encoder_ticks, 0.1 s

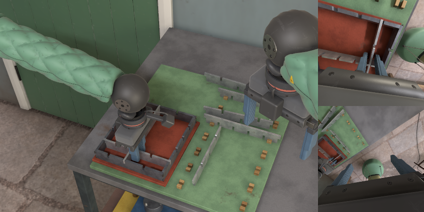R joints 108 40 -90 105 -74 97 -114, 730 -122 1070, 0 0 -100, 0 -100 0, 110. L joints 101 51 -113 118 89 -74 -4, 676 221 782, 1 0 -100, -94 -35 -1, 22. Torso joints 525. Camera 212 -398 1708, 47 53 -70, 71 -70 -5
3275,2501,1026,3244,1205,3156,755,110,3198,2630,767,3391,3058,1202,2003,22,525

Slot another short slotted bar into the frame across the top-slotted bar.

3276,2501,1026,3245,1205,3156,755,110,3201,2631,770,3393,3062,1199,2004,22,525
